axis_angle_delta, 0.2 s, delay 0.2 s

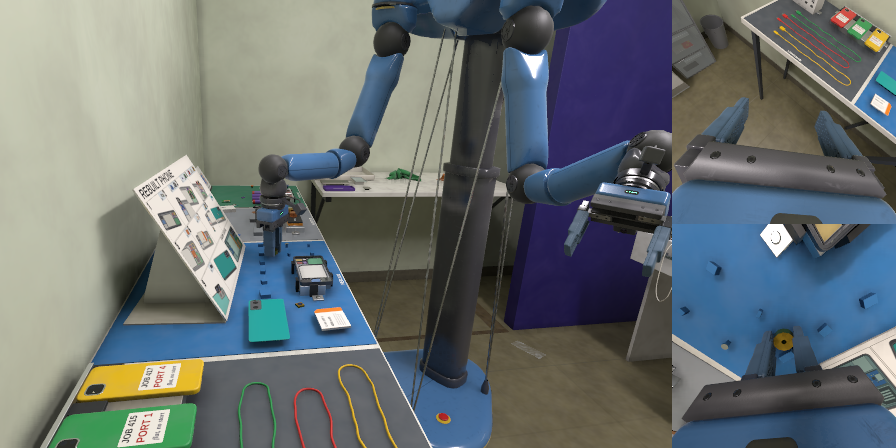R 548 -173 22, 0 0 -100, 87 49 0, 27. L 441 576 223, 76 5 -64, 7 -100 0, 94. Base. Camera 1156 746 438, -64 -71 -29, -75 66 4

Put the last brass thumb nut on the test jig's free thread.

right position: -2.4 -2.1 4.6; rotation: 0.02 0.03 1.00 15.2; gripper: 0.0
left position: 0.0 0.0 0.0
base: 0.0 0.0 0.0
